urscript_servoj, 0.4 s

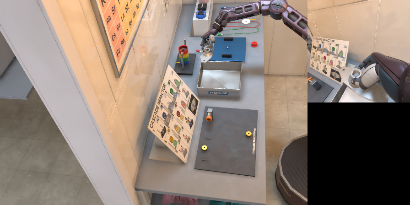R joints -34 111 9 60 -9 45 166, 521 -509 993, 29 62 -73, 91 -41 1, 13, tips 12 22 104, 12 56 105, 6 37 53, -9 36 47, -18 35 43. Torso joints 572. Base. Camera 1027 806 2142, -8 -68 -73, -95 28 -15
servoj([-0.5966, 1.9355, 0.1544, 1.0415, -0.1502, 0.7819, 2.8896])
rq_move(215)
set_thumb([0.012, 0.022, 0.104])
set_index([0.012, 0.056, 0.105])
set_middle([0.006, 0.037, 0.053])
set_ring([-0.009, 0.036, 0.047])
set_little([-0.018, 0.035, 0.043])
set_torso([0.572])
set_base([0.000, 0.000, 0.0000])

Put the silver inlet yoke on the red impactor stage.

servoj([-0.5993, 1.9372, 0.1554, 1.0400, -0.1483, 0.7834, 2.8911])
rq_move(255)
set_thumb([0.019, 0.061, 0.084])
set_index([0.020, 0.019, 0.083])
set_ring([-0.009, 0.037, 0.047])
set_base([-0.030, -0.111, 0.0617])
